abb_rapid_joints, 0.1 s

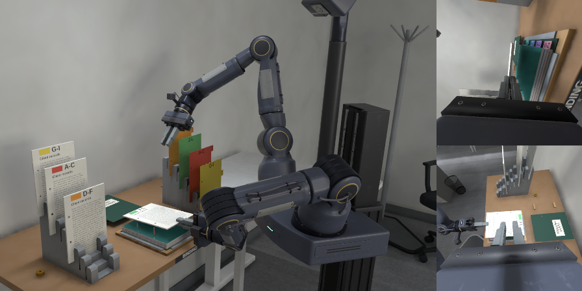R joints 8 3 -24 112 35 48 84, 436 -325 328, 53 43 -73, 62 -78 -1, 14. L joints 6 96 22 109 140 72 -139, 416 -160 85, 62 -78 -6, -3 5 -100, 3. Torso joints 576. Base. Camera 718 1175 746, -29 -92 -27, -95 29 4
T_ROB_R: MoveAbsJ [7.6,2.6,-24.3,111.6,34.9,47.6,84.4], vmax, fine, tool0;
T_ROB_R: g_MoveTo 14.2;
T_ROB_L: MoveAbsJ [6.0,96.3,22.4,109.1,139.5,71.7,-139.0], vmax, fine, tool0;
T_ROB_L: g_MoveTo 3.2;
Set_torso [575.9];
Set_base [0.0,0.0,0.0];

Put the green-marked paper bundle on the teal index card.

T_ROB_R: MoveAbsJ [12.3,1.3,-28.0,107.5,36.1,56.9,79.4], vmax, fine, tool0;
T_ROB_L: MoveAbsJ [6.3,96.2,22.1,108.7,138.9,71.5,-138.4], vmax, fine, tool0;
T_ROB_L: g_MoveTo 0.0;
Set_base [0.1,0.0,0.0];
